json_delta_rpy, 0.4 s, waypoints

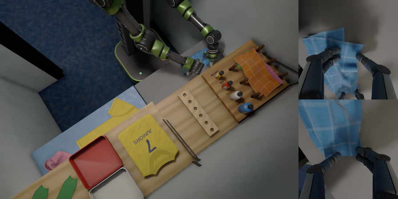R 451 71 -1, 2 -1 -100, 99 -14 2, 37, tips 0 -27 146, 12 27 147, -12 26 147. L 488 243 -2, -1 0 -100, 94 -34 -1, 36, tips 0 27 145, 12 -26 147, -12 -26 147. Base. Camera 700 -405 1376, -16 10 -98, 57 82 0

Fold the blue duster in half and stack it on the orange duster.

{"right": {"position": {"x": -0.3, "y": -0.5, "z": -4.9}, "rotation": {"roll": 0.1, "pitch": 0.1, "yaw": 0.0}, "thumb": {"thumb_x": 0.0, "thumb_y": -0.2, "thumb_z": 0.0}, "index": {"index_x": 0.0, "index_y": 0.1, "index_z": 0.0}, "middle": {"middle_x": 0.0, "middle_y": 0.1, "middle_z": -0.1}}, "left": {"position": {"x": -0.2, "y": -0.6, "z": -6.0}, "thumb": {"thumb_x": 0.0, "thumb_y": 0.2, "thumb_z": -0.1}, "index": {"index_x": 0.0, "index_y": -0.3, "index_z": 0.2}, "middle": {"middle_x": 0.0, "middle_y": -0.4, "middle_z": 0.1}}}
